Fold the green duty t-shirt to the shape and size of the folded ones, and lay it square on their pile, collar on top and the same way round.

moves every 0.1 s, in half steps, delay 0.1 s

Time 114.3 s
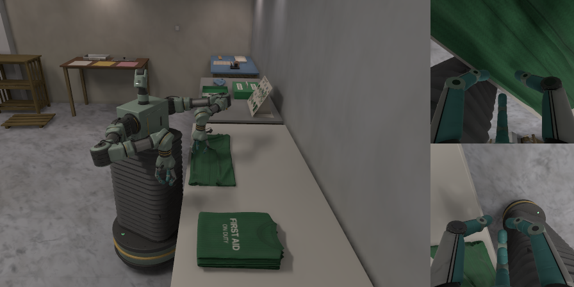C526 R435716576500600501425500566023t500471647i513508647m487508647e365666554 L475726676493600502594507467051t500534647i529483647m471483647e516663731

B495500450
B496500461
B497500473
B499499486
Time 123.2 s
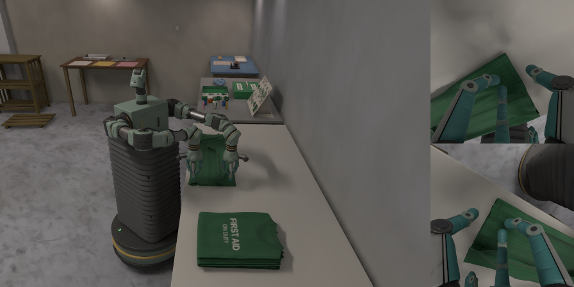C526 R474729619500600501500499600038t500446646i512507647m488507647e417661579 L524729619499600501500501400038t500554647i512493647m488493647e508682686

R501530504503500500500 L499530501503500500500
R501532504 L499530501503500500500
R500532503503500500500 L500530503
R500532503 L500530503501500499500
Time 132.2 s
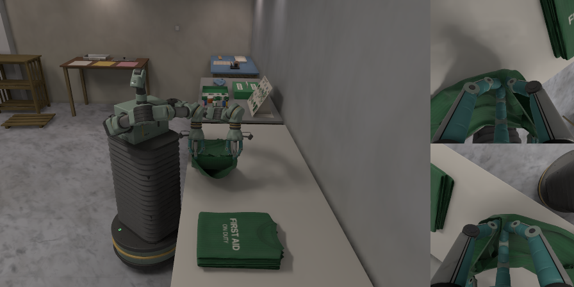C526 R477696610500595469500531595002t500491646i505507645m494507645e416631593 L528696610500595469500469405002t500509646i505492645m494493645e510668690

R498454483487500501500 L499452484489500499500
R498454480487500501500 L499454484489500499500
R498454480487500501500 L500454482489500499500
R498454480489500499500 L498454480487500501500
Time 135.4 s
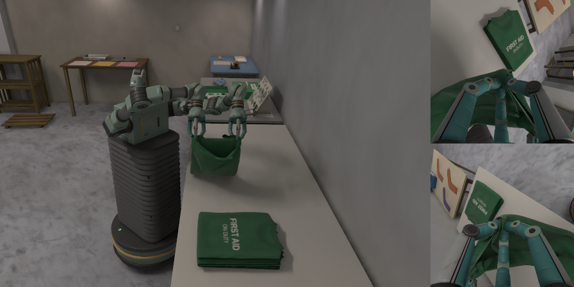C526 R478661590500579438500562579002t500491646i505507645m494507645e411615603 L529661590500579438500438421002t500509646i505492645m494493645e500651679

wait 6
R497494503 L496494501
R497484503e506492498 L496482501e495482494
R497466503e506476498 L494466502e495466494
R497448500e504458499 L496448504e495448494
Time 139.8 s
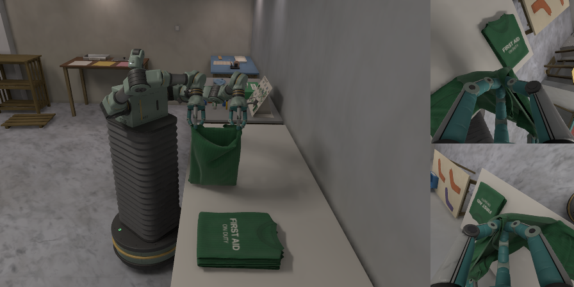C526 R478648589500581441500559581002t500491646i505507645m494507645e413595596 L528648589500581441500441419002t500509646i505492645m494493645e504635681

R496544501503500500500 L496544501503498500500
R496542501504500499500 L497544503503498500500
R494540500 L496540501504500499500
R494538500504500499500 L497538503504500499500
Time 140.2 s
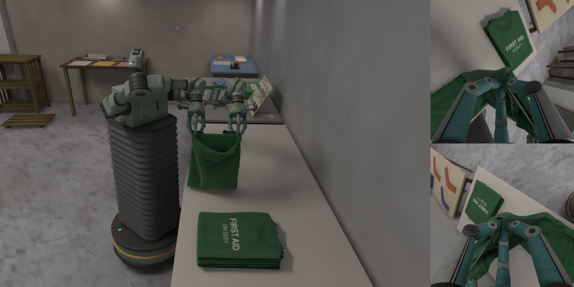C526 R478656589500582442500558582002t500491646i505507645m494507645e414599593 L528656589500582442500442418002t500509646i505492645m494493645e505641681

R496536501 L496534501
R497534503506500500500 L496534504503500500500
R497532505506500500500 L495532507506500500500
R497528511507500499500 L496528514507500499500
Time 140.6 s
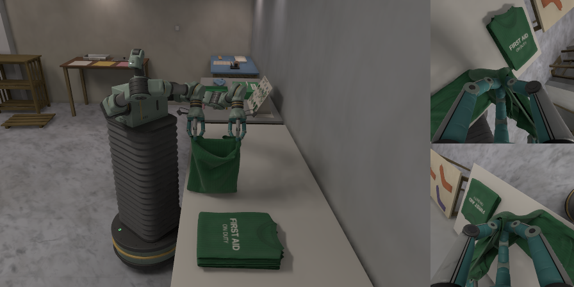C526 R478662589500583444500556583002t500491646i505507645m494507645e414602591 L528662589500583444500444417002t500509646i505492645m494493645e505644682

R496526520507500499500 L496526520507500499500
R496524528507500499500 L495524531507500499500
R496522538508500500500 L496522538508500500500
R497520545508500500500 L496520547508500500500
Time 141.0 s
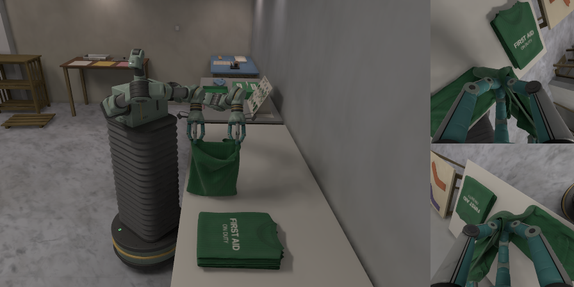C526 R477667591501585448500552585002t500491646i505507645m494507645e415604591 L528667592500585447500447415002t500509646i505492645m494493645e507647684

R497520551508500500500 L497520551508500500500
R497520554508500500500 L497520554508500500500
R497520556507500499500 L497518556508500500500
R497520556507500499500 L497518556508500500500
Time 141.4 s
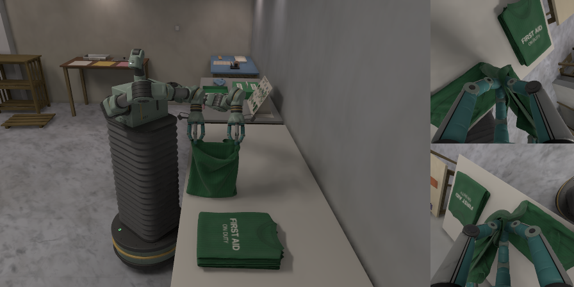C526 R477671599500588452500548588002t500491646i505507645m494507645e418604593 L528671599500587451500451413002t500509646i505492645m494493645e510650691

R495520555507500499500 L495520555508500500500
R497520551508500500500 L496522552508500500500
R496522547508500500500 L497522548508500500500
R496524544508500500500 L496522544507500499500e514508533
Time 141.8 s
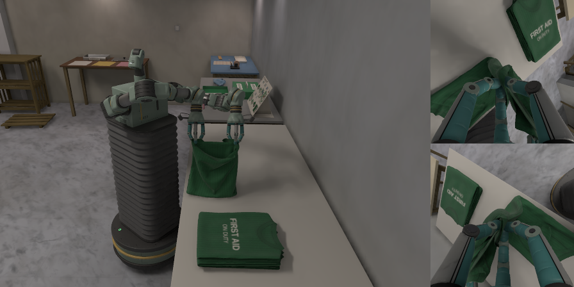C526 R477674608500589455500545589002t500491646i505507645m494507645e421605596 L527675608500589455500455411002t500509646i506492645m494493645e513652697

R495524542508500500500 L495524542507500499500
R496524541507500499500 L495524542507500499500
R496524541507502499500 L496524541508500500500
R496524541507500499500e520526504 L496524541
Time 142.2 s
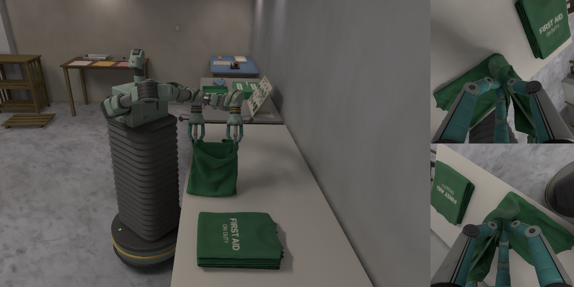C526 R477679615500591459500541591002t500491646i505507645m494507645e423607597 L527679615501591459500459409002t500509646i505492645m494493645e516654704

R495526539507500499500 L496524541507500499500
R495526539507500499500 L496526541507500499500
R496526538507500499500 L495526539507500499500
R497524535507500499500 L495524537507500502500
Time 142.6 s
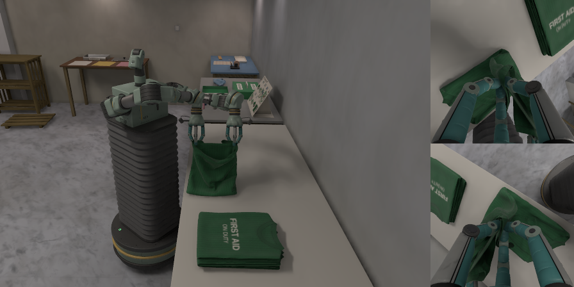C526 R476683621500593462500538593002t500491646i505507645m494507645e426610598 L527684622501593462500462407002t500509646i505492645m494493645e517656709

R495520531506500500500 L495520531506502500500
R496516525 L497514524506500500500
R495512518503500500500 L496510517
R497506511503500500500 L497504511
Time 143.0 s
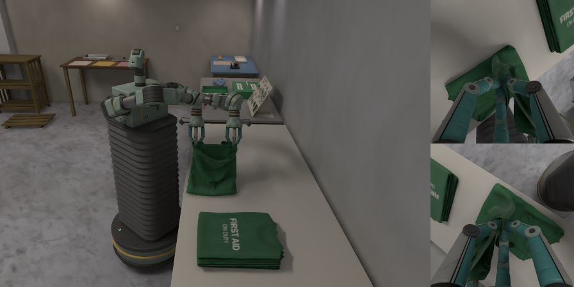C526 R476687626500594465500535594003t500491646i505507645m494507645e428612600 L527687627500594465500465406002t500509646i506492645m494493645e518657712

hold
hold
R496498501
hold
hold
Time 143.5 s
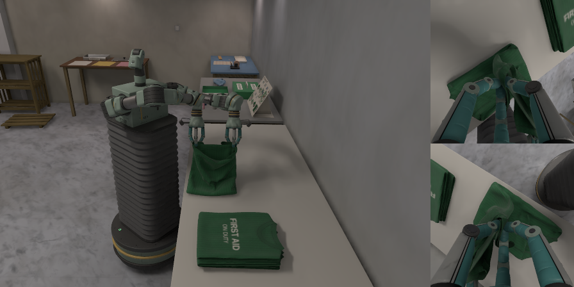C526 R476688627500594466500534594003t500491646i505508645m494507645e428613600 L527688628500594466500466406002t500509646i506492645m494493645e518658713

hold
hold
L497496497
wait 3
R494498500
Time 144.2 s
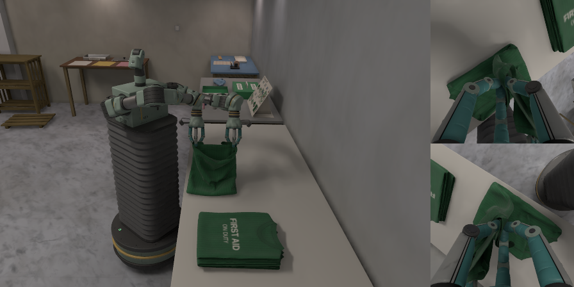C526 R476688627500594466500534594003t500491646i505508645m494507645e428613600 L527688627500594466500466406002t500509646i506492645m494493645e518657713

hold
hold
R496498504 L497498505
R497500508 L498502510
R496504517501500499500 L496506517501500499500
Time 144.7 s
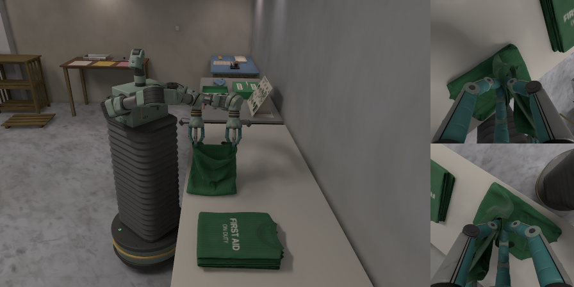C526 R476688628500594466500534594003t500491646i505508645m494507645e428613600 L527688627500594466500466406002t500509646i505492645m494493645e518658713

R497508524 L496508522503500500500
R497514530503500500500 L497512530
R498516534503500500500 L497516535503500500500
R497518535504500499500 L496518538504500499500
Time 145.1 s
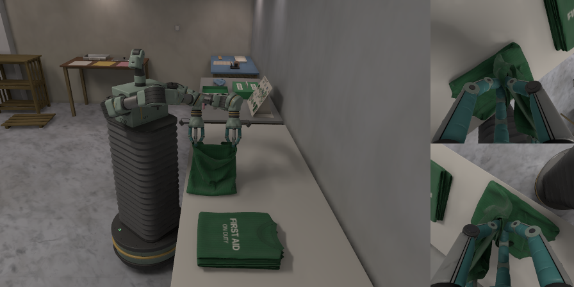C526 R476690631500594467500533594003t500491646i505508645m494507645e430614602 L527690631500594467501467406002t500509646i505492645m494493645e518659717

R496518538504500499500 L495518537
R496520538504500499500 L496518538506500500500
R495520537504500499500 L495520537
R495522537 L498520537
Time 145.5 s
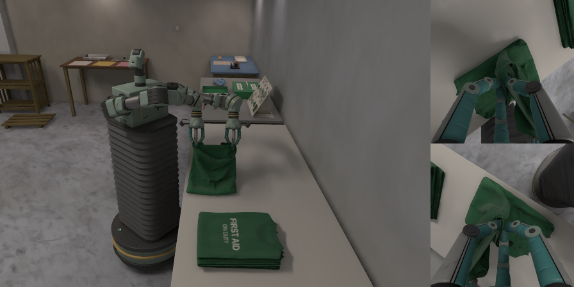C526 R476693637500595469500531595003t500491646i505508645m494507645e433616605 L527693637500595469500469405002t500509646i506492645m494493645e519661722

R495522537506500500500 L497522535503500500500
R497522535 L497520535504500499500
R497522535 L497522535
R498522534504500499500 L497522535506502500500
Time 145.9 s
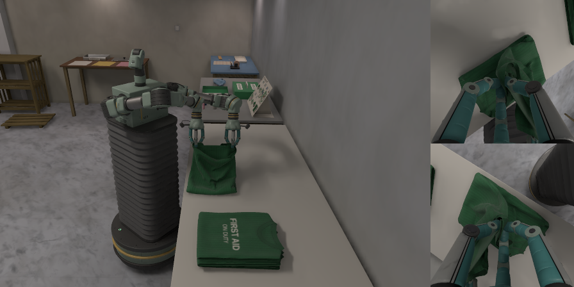C526 R475697643500596471500529596003t500491646i505508645m494507645e435618608 L526697643500596471501471404002t500509646i506492645m494493645e519663727

R497522532 L497522535
R495524534504500499500 L495524534506500500500
R495524534504500499500 L495524534
R495526534 L497524532504500499500
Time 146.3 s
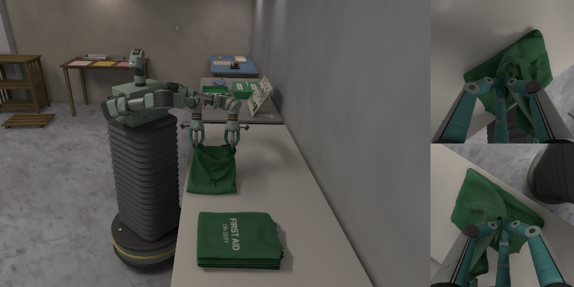C526 R475702649500596473501527596003t500491646i505508645m494507645e438621610 L526702649500596473500473404002t500509646i506492645m494493645e519664732

R497526532506500500500 L497524532
R495528531 L497526532504500499500
R495528531 L495528531
R495528531503500500500 L495528531506500500500
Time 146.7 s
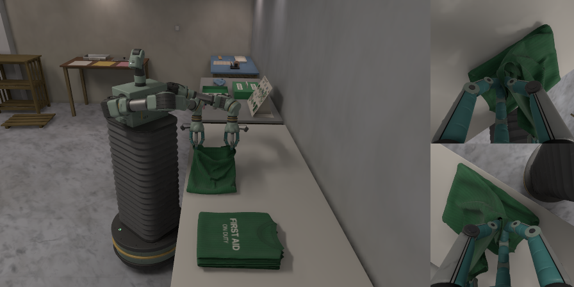C526 R475706654500597475501525597003t500491646i505508645m494507645e440625613 L526706654500597475500475403002t500509646i506492645m494493645e518667737

R495528531504500499500 L495528531
R495528531504500499500 L497528530
R494530529504500499500 L496530528503500500500
R496530528504500499500 L496530528504500499500
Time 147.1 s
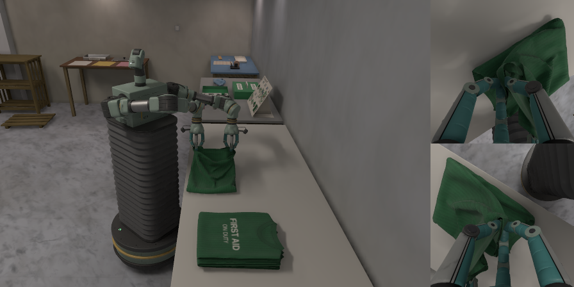C526 R475711659500597477501523597003t500491646i505508645m494507645e442629616 L526711659500597477500477403002t500509646i506492645m494493645e517669741

R496530528504500499500e512540511 L496530528
R497530527504500499500 L497530527504500499500
R497530527 L497530527
R497532527503500500500 L497530527503500500500
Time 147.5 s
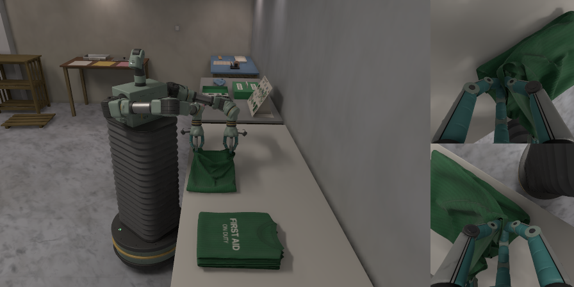C526 R475717663501598479501521598003t500491646i505508645m494507645e444634618 L526717663500598479500479402002t500509646i506492645m494493645e516671745

R499532525503500500500 L497532527503500500500
R497534524504500502500 L499532525504500499500
R497534524504500499500 L497532524504500499500
R497530521504500499500 L497530521
